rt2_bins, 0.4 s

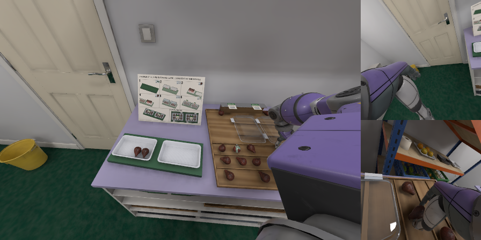R 143 -688 813, 0 0 -100, -99 -12 0, 22, tips 15 21 125, 15 72 126, 7 44 74, -10 41 66. L 349 471 1181, 0 0 -100, -100 0 0, 96, tips 15 12 123, 21 -106 124, 4 -106 125, -13 -107 122. Base. Head -34 42. Camera 140 -47 1358, 61 -42 -68, -56 -83 0

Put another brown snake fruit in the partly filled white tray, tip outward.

0 128 128 129 128 128 128 243 128 135 126 129 122 126 128 128 126 128 128 126 128 128 128 128 128 128 0 128 128 128 128 128 128 128 128 128 128 128 128 128 128 128 128 128
